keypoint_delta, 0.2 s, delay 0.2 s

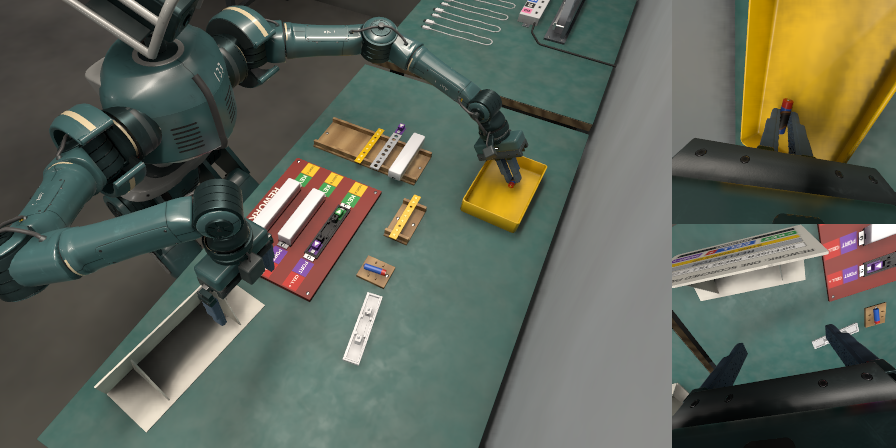R -156 688 394, 0 100 0, 56 0 83, 110. L 436 896 834, 48 82 -31, -69 57 44, 12. Base. Camera 1682, -1 79 61, 100 1 0

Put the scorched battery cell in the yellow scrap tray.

R500500500 L500495500484512510516486489 B500500500
